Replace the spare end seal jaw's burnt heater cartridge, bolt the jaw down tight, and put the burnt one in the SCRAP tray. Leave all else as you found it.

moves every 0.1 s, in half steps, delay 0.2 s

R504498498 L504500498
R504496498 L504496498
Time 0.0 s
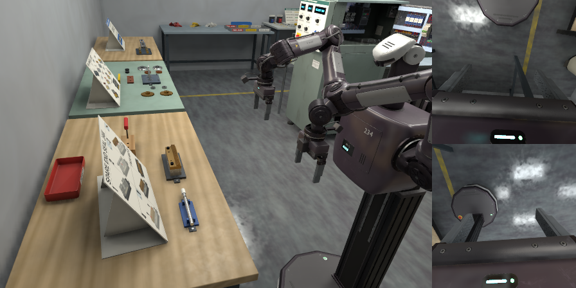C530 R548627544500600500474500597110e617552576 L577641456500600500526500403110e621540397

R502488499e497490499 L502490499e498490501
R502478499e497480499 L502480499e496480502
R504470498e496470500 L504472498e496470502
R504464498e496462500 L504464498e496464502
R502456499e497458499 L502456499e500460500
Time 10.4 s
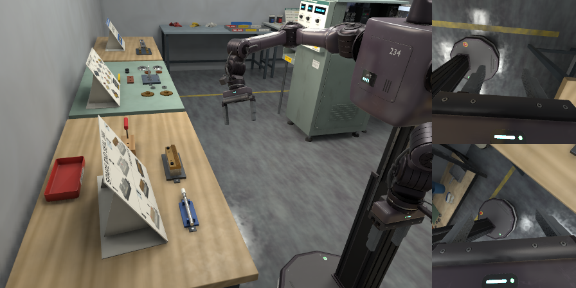C530 R523628511514586451414536537110e575552584 L604639377500600501403500474064e665546343

R484538463519458520500e437484437
R479530477521460519500e445478438
R473522487521462519500e454470438
R470514495523466520500e459468440
R468508503522470518500e465468444
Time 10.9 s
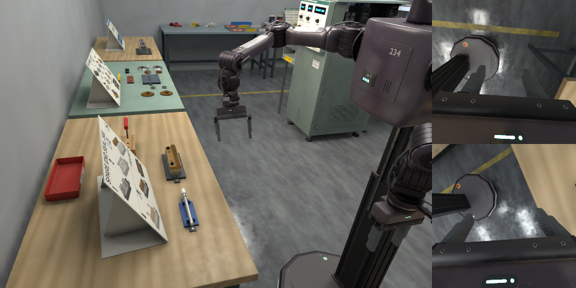C530 R517638502515595474401516503110e559547568 L604639377500600501403500474064e665547343

R469504509520472517500e474472453
R469498509519476515500e479476462
R471494510515482513500e484480463
R477494512514486511500e488480472
R484492508511490508500e491486478
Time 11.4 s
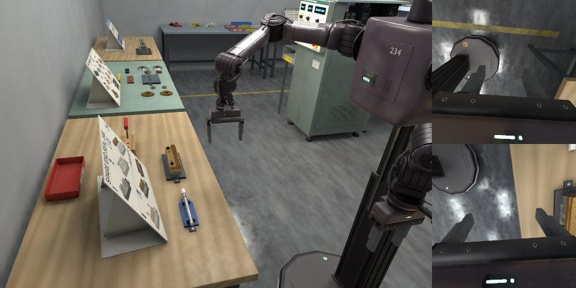C530 R508639503504600495402503480110e552540556 L604639377500600501403500474064e665546343

R491494504504494504500e494492483
R496498504
R500500504501500502500
hold
hold
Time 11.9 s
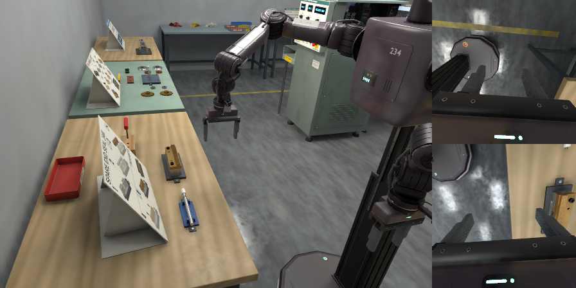C530 R505638504500600500403500475110e551537554 L604639377500600501403500474064e665546343

R503498501
hold
R503498501
R505498502
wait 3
R501498502 B502498500
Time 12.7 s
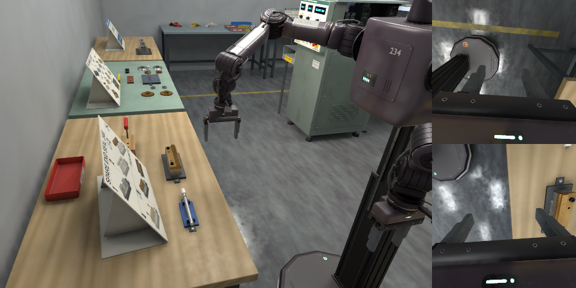C530 R505638504500600500403500475110e551537554 L604639377500600501403500474064e665546343

B506494500
B513489500
B519484500
B524479500
B529475500
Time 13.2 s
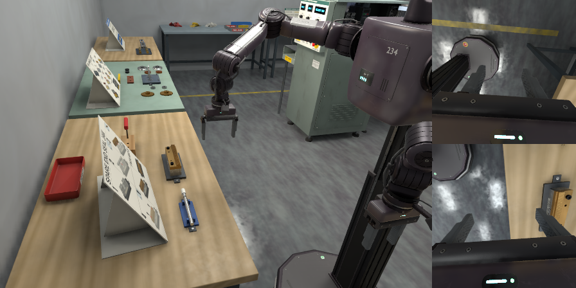C530 R500638507499600500403500475110e545537557 L598639379500600501403500474064e658546346

B534471500
B538467501
B541464501
B544461500
B547459500
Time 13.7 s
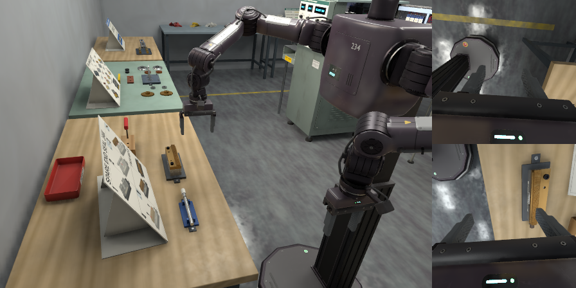C530 R476638518500600500403500475110e522537568 L575639390500600501403500474064e636546357

B549458500
B550457500
B549457500
B549458501
B548459501
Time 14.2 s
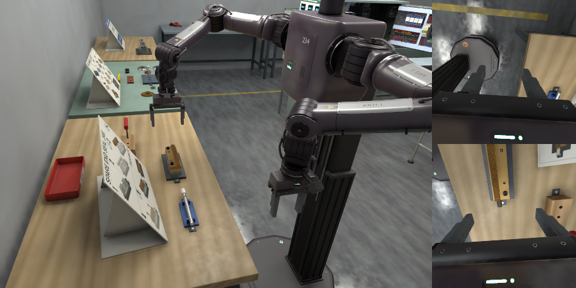C530 R443638534500600500403500475110e490537584 L542639406500600501403500474064e603546373

B546460500
B543462500
B540465500
B537468500
B533472500
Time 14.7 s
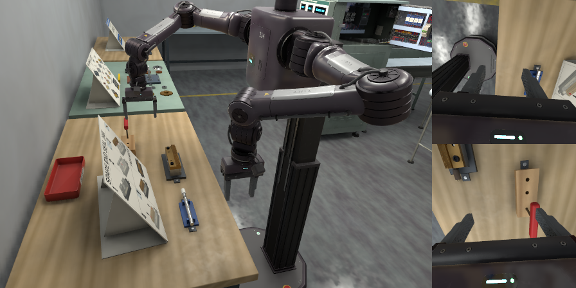C530 R413638548500600500403500475110e460537598 L512639421500600501403500474064e574546387

B527476501
B522481501
B517486500
B511491500
B505495500
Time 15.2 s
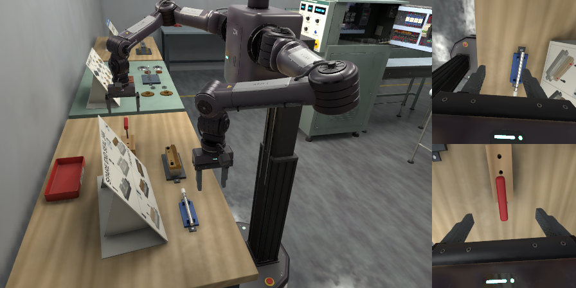C530 R396638557500600500403500474110e443537606 L495639429500600501403500474064e557546395

hold
hold
hold
hold
hold
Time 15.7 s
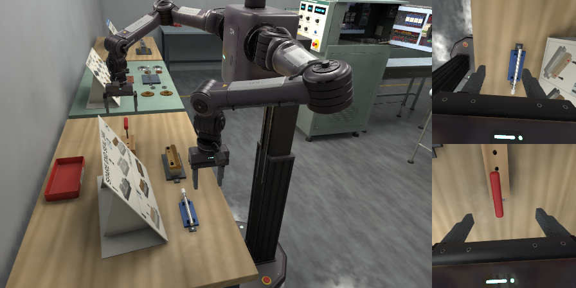C530 R395638557500600500403500474110e441537607 L495639430500600501403500474064e555546396

hold
hold
hold
hold
R518512496500500500460
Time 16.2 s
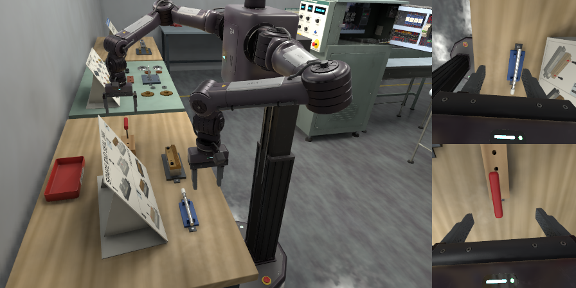C530 R395638557500600500403500474110e441537607 L494639430500600501403500474064e555546396

R529524490500500500460
R521518494500500500460
R507504501500500500460
R504500503500500500460
R504500503500500500469
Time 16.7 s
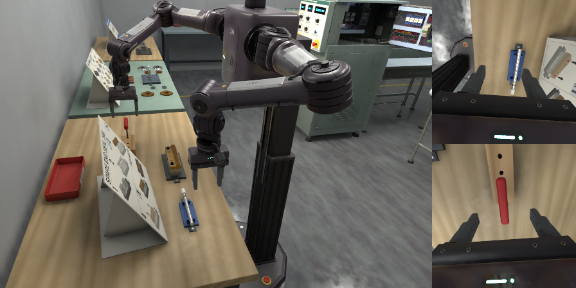C530 R399642556500600500403500474076e441539607 L494639430500600501403500474064e555546396

hold
hold
hold
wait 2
R501524502
R501552502
